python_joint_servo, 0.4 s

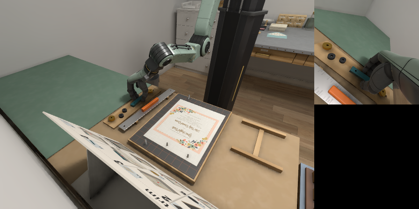R joints -29 15 92 -38 -101 76, 583 136 29, -1 0 -100, 54 -84 0, 28, tips 20 32 148, 31 79 150, 8 80 150, -13 49 80. Torso joints 666. Base. Camera 749 751 476, -31 -72 -62, -91 41 -4
arm.servo_j([-0.499, 0.260, 1.599, -0.657, -1.760, 1.332])
arm.gripper.move(0.028)
arm.move_thumb(0.020, 0.032, 0.148)
arm.move_index(0.031, 0.079, 0.150)
arm.move_middle(0.008, 0.080, 0.150)
arm.move_ring(-0.013, 0.049, 0.080)
torso.move(0.666)
base.move(0.000, 0.000, 0.000)

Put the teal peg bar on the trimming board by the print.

arm.servo_j([-0.499, 0.259, 1.591, -0.655, -1.751, 1.338])
arm.gripper.move(0.013)
arm.move_thumb(0.020, 0.039, 0.148)
arm.move_index(0.031, 0.072, 0.150)
arm.move_middle(0.008, 0.071, 0.150)
arm.move_ring(-0.013, 0.049, 0.079)
